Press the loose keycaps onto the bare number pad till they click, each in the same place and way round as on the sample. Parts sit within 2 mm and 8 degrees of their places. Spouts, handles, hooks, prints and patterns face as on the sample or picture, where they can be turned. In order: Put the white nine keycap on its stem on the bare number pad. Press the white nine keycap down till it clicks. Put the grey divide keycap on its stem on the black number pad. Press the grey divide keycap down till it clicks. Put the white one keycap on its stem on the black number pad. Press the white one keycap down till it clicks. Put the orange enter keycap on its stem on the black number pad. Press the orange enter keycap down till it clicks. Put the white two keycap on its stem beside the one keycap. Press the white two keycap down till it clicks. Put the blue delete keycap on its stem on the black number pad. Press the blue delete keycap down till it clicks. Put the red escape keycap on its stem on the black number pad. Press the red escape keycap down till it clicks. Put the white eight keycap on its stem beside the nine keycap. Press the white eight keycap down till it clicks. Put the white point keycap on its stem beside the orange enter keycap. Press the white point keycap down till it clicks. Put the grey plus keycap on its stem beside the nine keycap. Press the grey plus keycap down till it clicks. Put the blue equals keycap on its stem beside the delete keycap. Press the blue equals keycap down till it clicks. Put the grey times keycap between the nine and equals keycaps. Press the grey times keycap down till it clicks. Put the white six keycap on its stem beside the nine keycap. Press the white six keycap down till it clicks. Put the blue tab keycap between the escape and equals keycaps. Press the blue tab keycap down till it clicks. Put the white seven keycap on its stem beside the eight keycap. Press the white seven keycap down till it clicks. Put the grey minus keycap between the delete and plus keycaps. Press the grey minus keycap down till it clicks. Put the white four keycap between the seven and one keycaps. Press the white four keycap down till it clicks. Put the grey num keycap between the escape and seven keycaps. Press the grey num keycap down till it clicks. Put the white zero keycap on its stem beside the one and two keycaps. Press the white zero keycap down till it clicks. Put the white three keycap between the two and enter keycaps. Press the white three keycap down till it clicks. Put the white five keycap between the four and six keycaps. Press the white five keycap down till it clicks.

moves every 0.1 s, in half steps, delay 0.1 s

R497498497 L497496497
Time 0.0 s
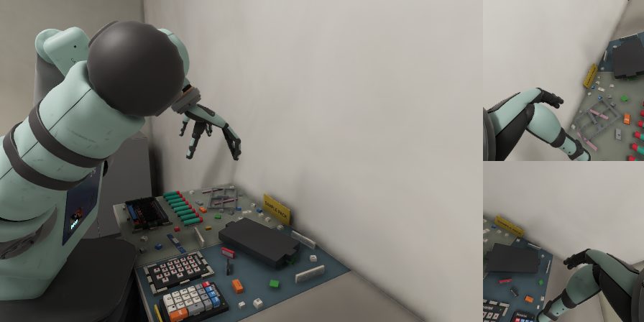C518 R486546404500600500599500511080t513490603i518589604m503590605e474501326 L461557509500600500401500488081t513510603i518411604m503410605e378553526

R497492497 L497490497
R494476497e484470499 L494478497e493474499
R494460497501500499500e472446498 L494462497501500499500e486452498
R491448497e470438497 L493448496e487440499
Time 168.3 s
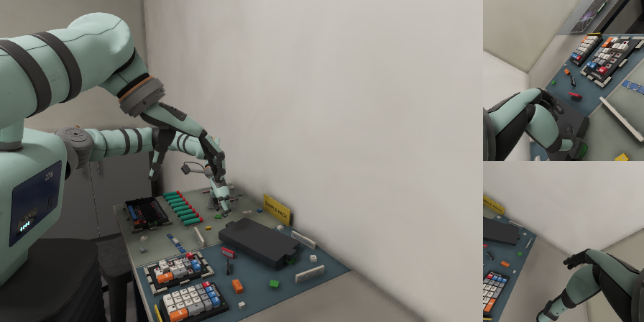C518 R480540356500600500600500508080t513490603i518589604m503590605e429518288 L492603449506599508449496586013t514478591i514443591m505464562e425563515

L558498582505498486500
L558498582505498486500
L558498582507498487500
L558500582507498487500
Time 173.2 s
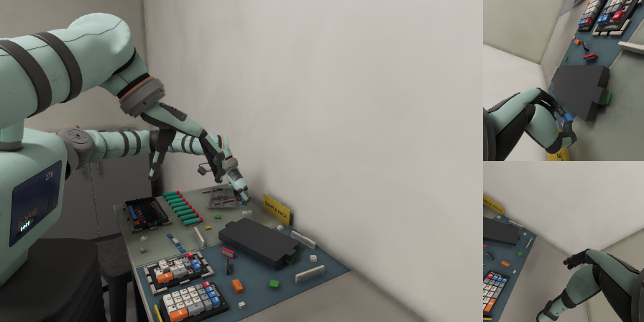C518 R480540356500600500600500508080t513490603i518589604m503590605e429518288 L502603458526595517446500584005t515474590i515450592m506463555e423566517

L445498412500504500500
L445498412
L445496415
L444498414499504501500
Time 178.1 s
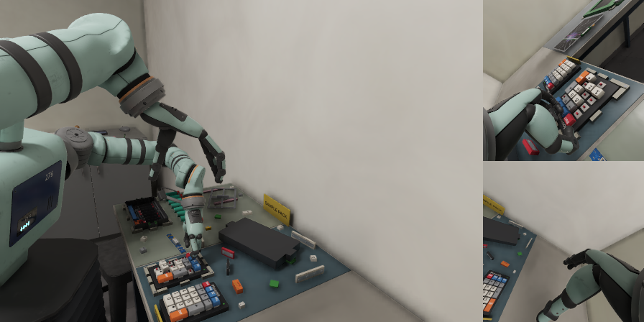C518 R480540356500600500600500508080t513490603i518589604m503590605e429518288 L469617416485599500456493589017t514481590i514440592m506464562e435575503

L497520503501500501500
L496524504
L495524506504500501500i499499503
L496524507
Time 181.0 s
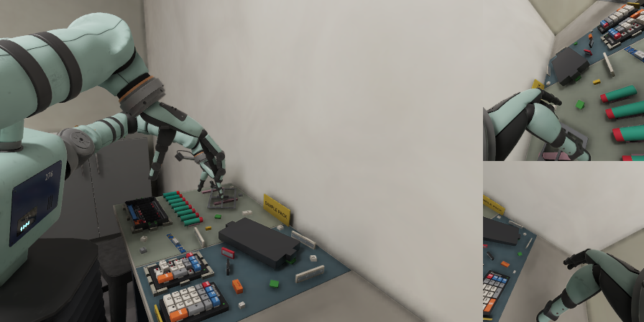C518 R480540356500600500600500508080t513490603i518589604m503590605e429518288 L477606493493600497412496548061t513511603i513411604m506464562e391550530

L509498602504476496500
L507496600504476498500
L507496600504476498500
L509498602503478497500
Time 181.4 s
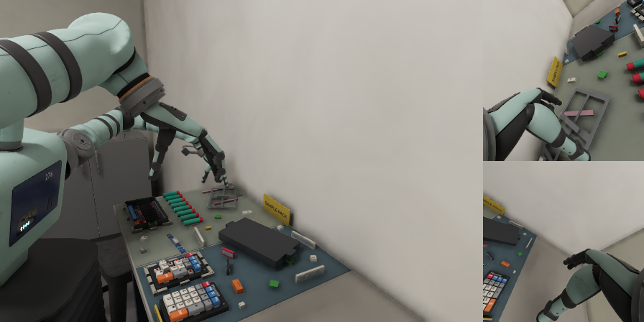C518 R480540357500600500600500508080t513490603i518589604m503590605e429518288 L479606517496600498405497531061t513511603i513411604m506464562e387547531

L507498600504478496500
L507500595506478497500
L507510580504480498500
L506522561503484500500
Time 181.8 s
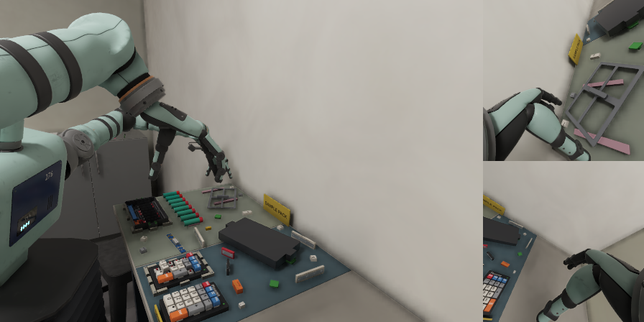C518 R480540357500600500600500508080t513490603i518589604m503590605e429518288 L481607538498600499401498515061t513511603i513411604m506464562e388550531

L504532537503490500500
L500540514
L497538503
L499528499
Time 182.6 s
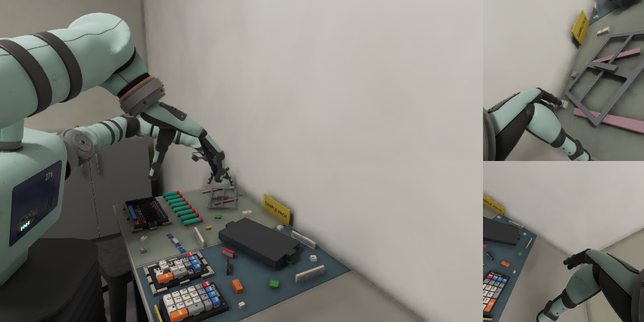C518 R480540357500600500600500508080t513490603i518589604m503590605e429518288 L482618543498600500401498511061t513511603i513411604m506464562e391555531

hold
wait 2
L500496497
L500496494
L498494496
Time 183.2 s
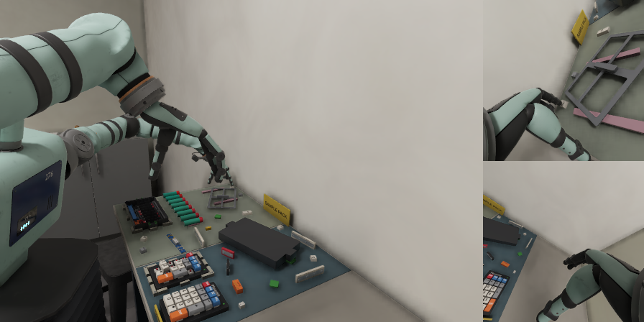C518 R480540357500600500600500508080t513490603i518589604m503590605e429518288 L482619543498600500401498511061t513511603i513411604m506464562e391556531

hold
L499496499
hold
hold
L499500499
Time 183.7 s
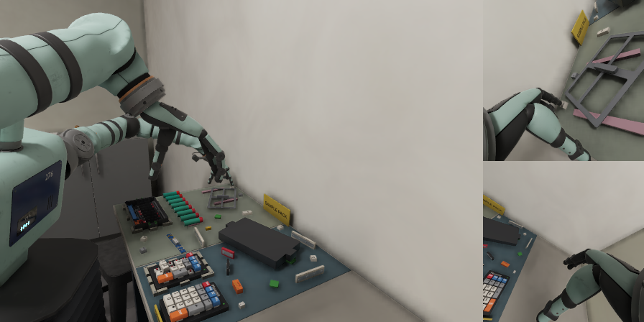C518 R480540357500600500600500508080t513490603i518589604m503590605e429518288 L482618543498600500401498511061t513511603i513411604m506464562e391556531

L497504500
hold
L496498499
L496498502
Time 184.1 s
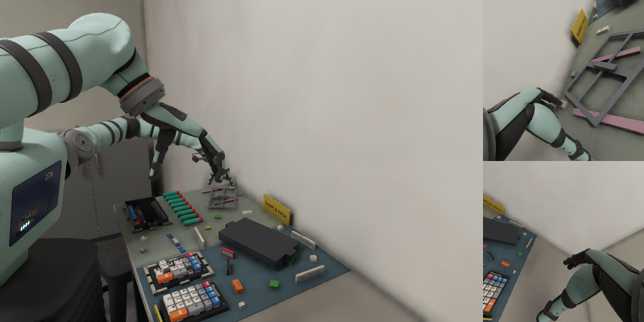C518 R480540357500600500600500508080t513490603i518589604m503590605e429518288 L482619543498600500401498511061t513511603i513410603m506464562e391556531

L493496504
L490496510i500501501
L489498512
L489498509i500502501
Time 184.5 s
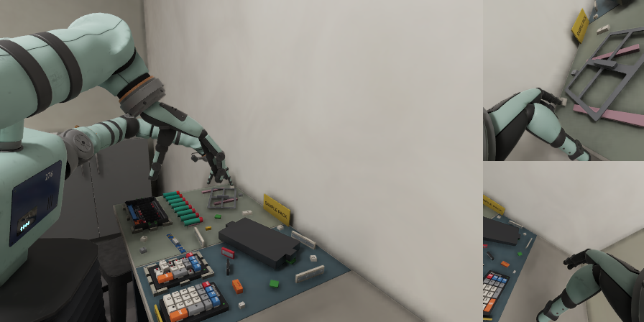C518 R480540357500600500600500508080t513490603i518589604m503590605e429518288 L480619545498600500401498511061t513511603i513410603m506464562e390556531

L492498506i500502501
hold
L497496500i500499500
hold
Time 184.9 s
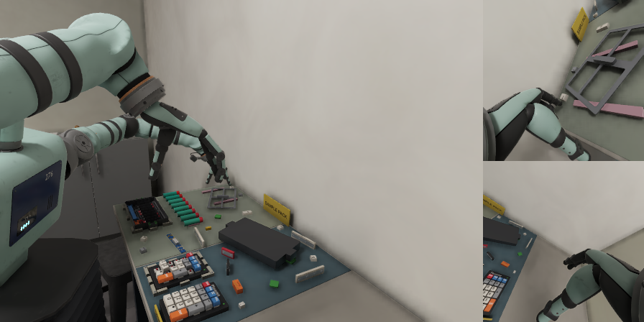C518 R480540357500600500600500508080t513490603i518589604m503590605e429518288 L480620547498600500401498511060t513511603i513412604m506464562e390556531

hold
L497486497t500497501i500503501
L499474499t500492501i500508499
L500468497501502499500t500490498i500512494
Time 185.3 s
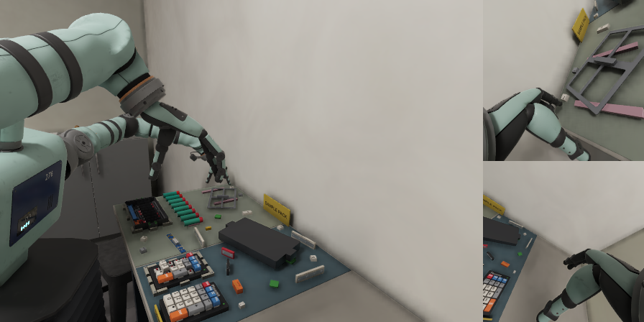C518 R480540357500600500600500508080t513490603i518589604m503590605e429518288 L480617547498600500401498511055t513508604i513416605m506464562e389555531

L500470497501504499500t500488492i500512489
L503478497500510500500t500489487i500510487
L506488497500516500500t500490488i500510492
L506496497500522500500t500488493i501510497
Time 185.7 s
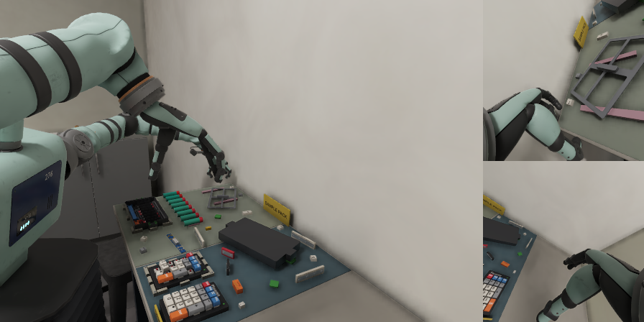C518 R480540357500600500600500508080t513490603i518589604m503590605e429518288 L481613546499600501402498518032t513493594i513432592m506464562e390555531

L507496498500524500500t500489497i501510499
L508496497500526500500t501490499i501505500
L508496494499526499500t501492500i500505500
L508496494499526499500t500501499i500502499
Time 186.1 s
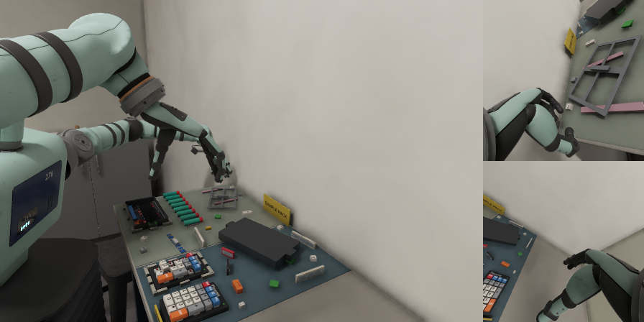C518 R480540357500600500600500508080t513490603i518589604m503590605e429518288 L483613546499600500407499537016t514481591i514441592m506464562e395560530

L508496497500526500500t500496498i501509496m500500498
L508498497500524500500t500502500i500502500m500500501
L508496497501524499500t501498500
L508494497501526499500i500500501m500500501
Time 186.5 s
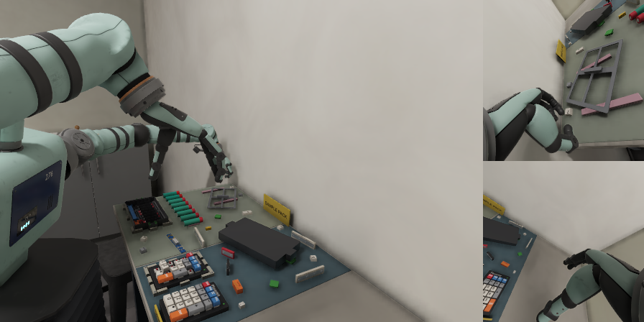C518 R480540357500600500600500508080t513490603i518589604m503590605e429518288 L485613546500600500416500555013t514480590i515445591m506464562e403564528

L508494497500526500500t501491497i502508496m500500498
L508496497501524501500t500499500i500501500m499500500
L508496497501524501500t500500501i499497501m500500501
L508496497500524500500
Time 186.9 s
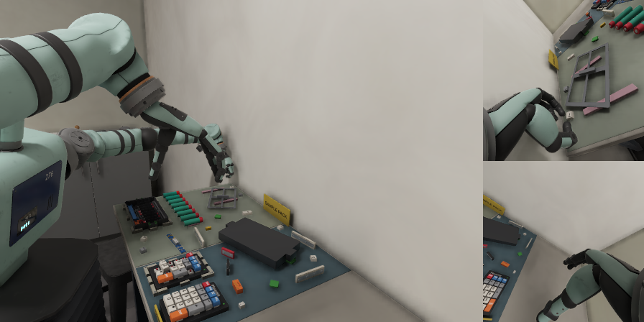C518 R480540357500600500600500508080t513490603i518589604m503590605e429518288 L487613546500600500427499568007t515475589i515448590m505464562e411566524

L507496496500522500500
L503496491500516500500e580476438
L497494489e539486468
Le508498491
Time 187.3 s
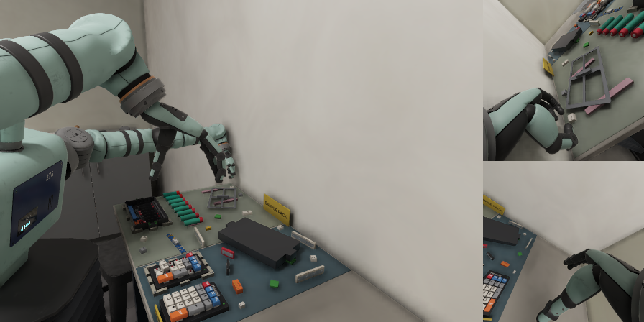C518 R481540356500600500600500508080t513490603i518589604m503590605e429519288 L489613545500600499438501578011t514477591i514444591m506464563e429563512

hold
hold
hold
hold
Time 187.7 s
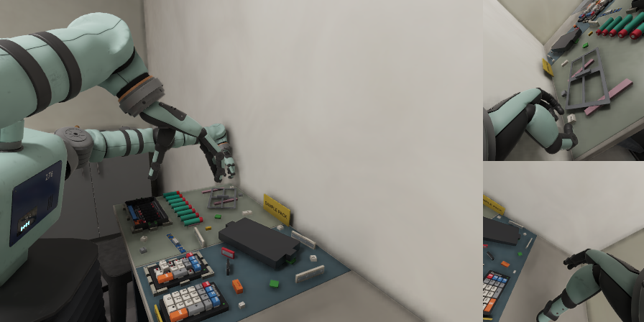C518 R480540357500600500600500508080t513490603i518589604m503590605e429518288 L489613545500600500438500578011t514477591i514444591m506464563e429563512

hold
L497496497501500499500t500502500i500498500e476512516
L498496496504500496500e454520537
L500498492507500493500
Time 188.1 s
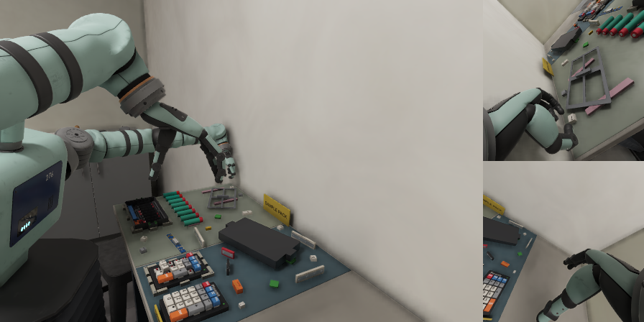C518 R480540356500600500600500508080t513490603i518589604m503590605e429519288 L489613545500600501438499578012t514478591i514443591m506464563e427564514

L503500489510498487500
L508502486515498481500
L514502485516498477500
L514506485516498477500
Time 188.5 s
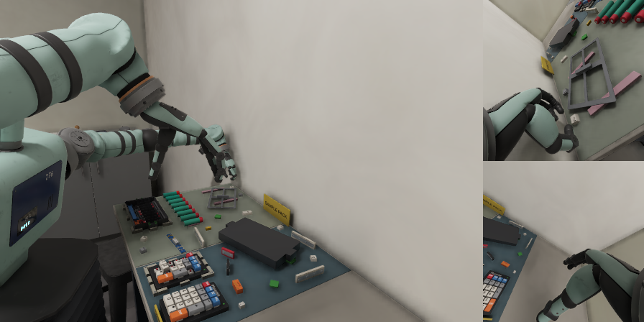C518 R480540357500600500600500508080t513490603i518589604m503590605e429518288 L492614544511599510437499577014t514479591i514442591m506464563e412567523

L512510487515498481500
L508520491511500486500
L503528494505500491500
L500528497
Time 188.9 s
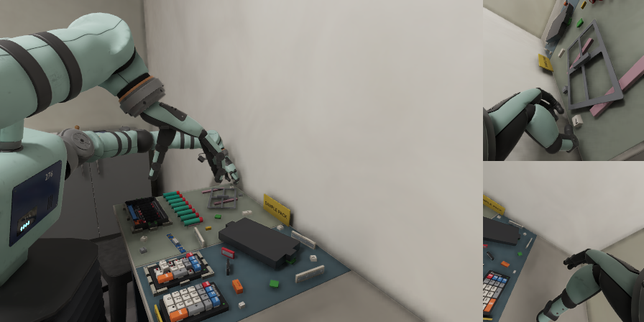C518 R480540357500600500600500508080t513490603i518589604m503590605e429518288 L495619542523595520436499577014t514479591i514442591m506464563e404569526

L497522497501500499500
L497512497
L497504497
hold
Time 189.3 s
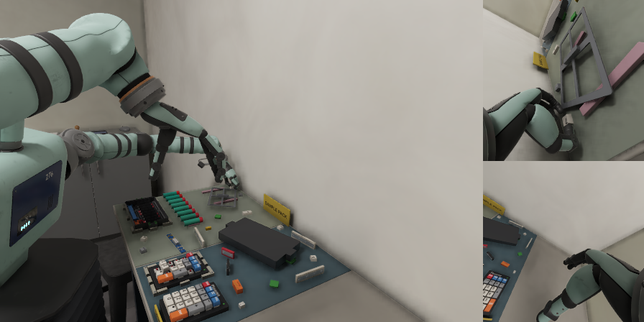C518 R480540357500600500600500508080t513490603i518589604m503590605e429518288 L495623542524595521436499577014t514479591i514442591m506464563e404572526

hold
hold
L500496497500496500500t500495500i500504501
L501498499500494500500
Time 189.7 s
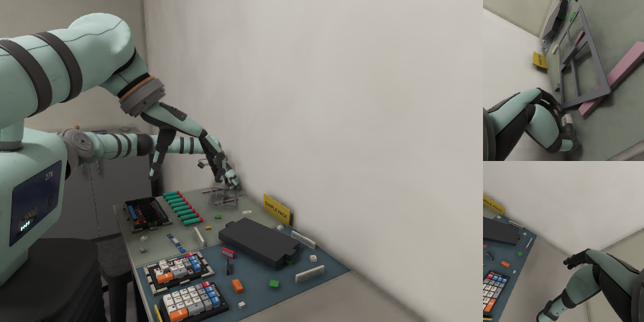C518 R480540357500600500600500508080t513490603i518589604m503590605e429518288 L495624542523595521435499576012t514478591i514443591m506464563e404572526

Li500505500
Li501505500
Lt500499500i501506500
Lt500498500i501505500
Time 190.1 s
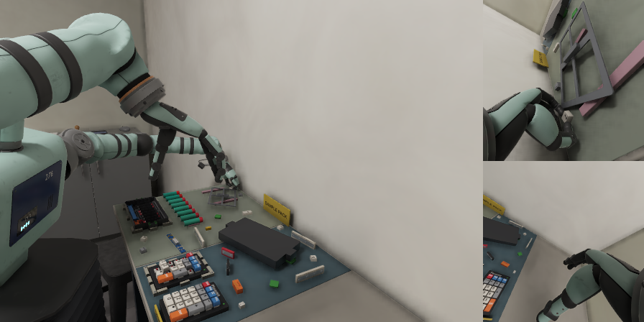C518 R480540357500600500600500508080t513490603i518589604m503590605e429518288 L495624542523595521434499575006t514474591i515448592m506464563e404572526

Lt500501499i500501499m500500499
Lt500498498i500502498m500500498
Lm500500497
Lt501496498i501504498
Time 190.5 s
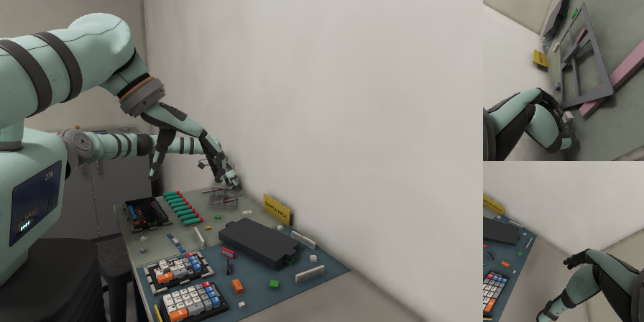C518 R480540357500600500600500508080t513490603i518589604m503590605e429518288 L495624542523595521434499575005t514475590i515450591m506464561e404572526

Lt501496499m500500497
Lm500500497
hold
L497492497m500500497
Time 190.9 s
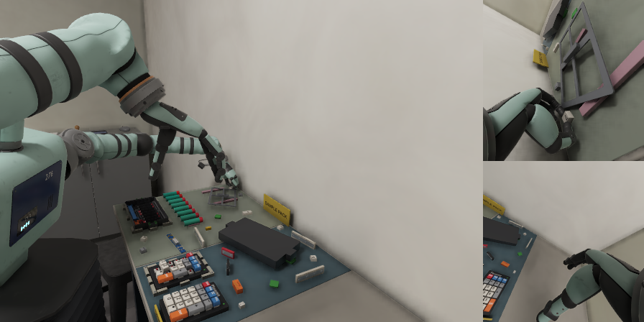C518 R480540357500600500600500508080t513490603i518589604m503590605e429518288 L495624542523595521434499575005t515475590i516450591m506464558e404572526

L497482497
L497468497
L497448494500502500500m500499498
L494436486500504500500
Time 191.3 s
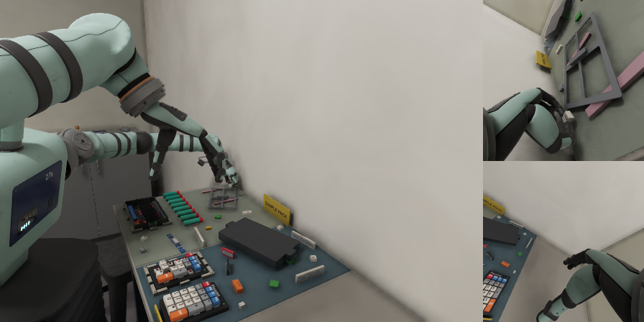C518 R480540357500600500600500508080t513490603i518589604m503590605e429518288 L495617541523595521434499575005t515475590i516450591m506463555e403569527

L489444468500512500500
L484460447500520500500
L478476424499528499500
L473490409499536499500
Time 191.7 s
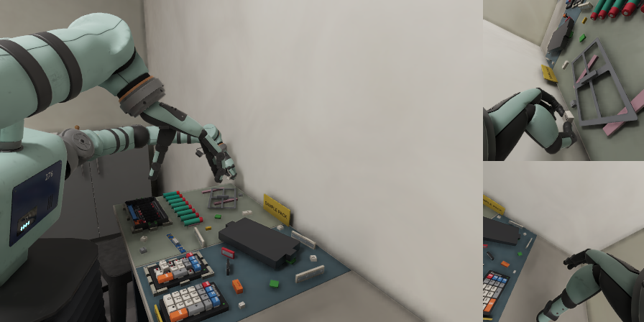C518 R480540357500600500600500508080t513490603i518589604m503590605e429518288 L492609530526595518446499584006t515475590i516450591m506463554e399564529

L472496402499540501500e493496502
L473498400499540501500e500498500
L473498397499540501500
L473500397499540501500
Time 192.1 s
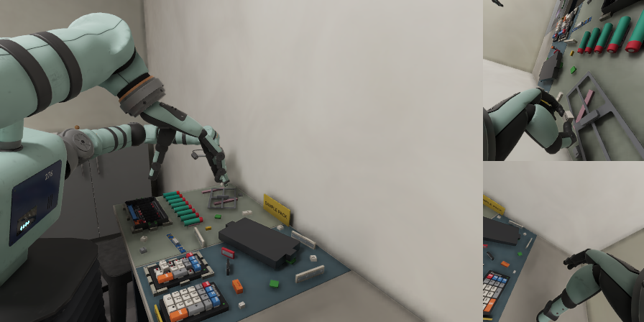C518 R480540357500600500600500508080t513490603i518589604m503590605e429518288 L487609508530595510473499596006t515475590i516450591m506463554e397563530

L474498399499540499500
L472498399497540500500
L472496399499540501500
L474496399499540501500
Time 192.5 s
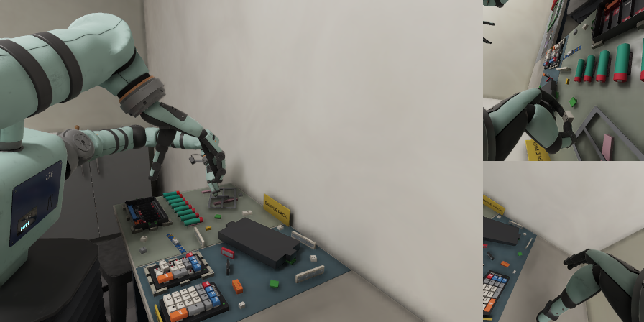C518 R480540357500600500600500508080t513490603i518589604m503590605e429518288 L481609486531595500503499600006t515475590i516450591m506463554e400566528

L474498399499540501500
L474498399500538500500
L473498400500538500500e549518475
L473498400499540501500e553518470
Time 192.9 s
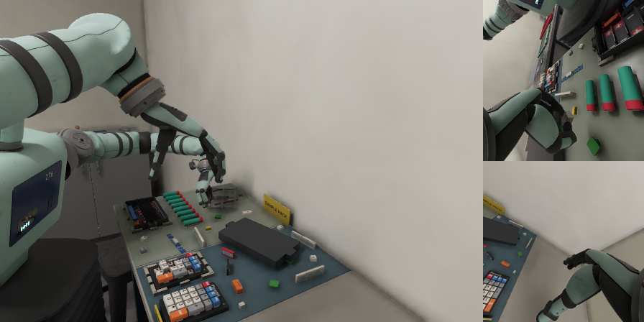C518 R480540356500600500600500508080t513490603i518589604m503590605e429518288 L475609463530595491532498595006t515475590i516450591m506463554e410571524

L473498400497540500500
L475496402497538500500
L475496402500538500500
L475498402500538500500
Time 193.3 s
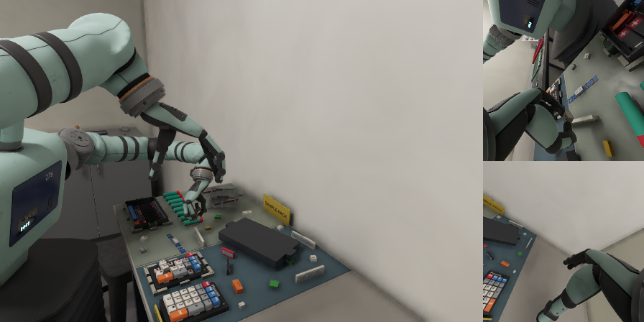C518 R480540356500600500600500508080t513490603i518589604m503590605e429518288 L470609441525595483559499581006t515475590i516450591m506463554e422575515

L476498400499538501500
L475498402499538501500
L475500407500536500500
L478504419500532500500
